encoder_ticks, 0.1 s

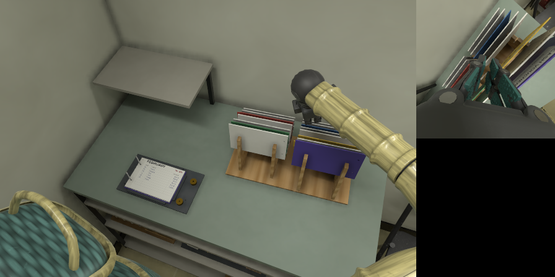R joints 116 46 69 102 -94 -76 119, 831 -245 340, 36 -10 -93, -85 -44 -28, 12. Torso joints 710. Base. Camera 91 -293 1213, 51 31 -80, 39 -92 -11
3364,2575,2828,3206,981,1180,3406,12,710,0,0,2048

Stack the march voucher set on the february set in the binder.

3343,2470,2791,3097,975,1097,3476,12,710,0,0,2048
